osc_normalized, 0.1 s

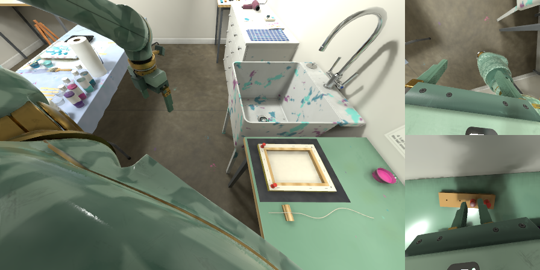R 293 -735 57, 12 -13 -98, -72 -69 1, 25. L 325 378 226, 0 0 -100, 0 -100 0, 110. Base. Head 35 57. Camera 116 40 561, 45 31 -84, 57 -82 0

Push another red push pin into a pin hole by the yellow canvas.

[0.002, 0.003, -0.039, -0.001, -0.004, -0.001, 0.55, 0.000, 0.000, 0.000, 0.000, 0.000, 0.000, -1.00, 0.000, 0.000, 0.000, 0.000, 0.000]
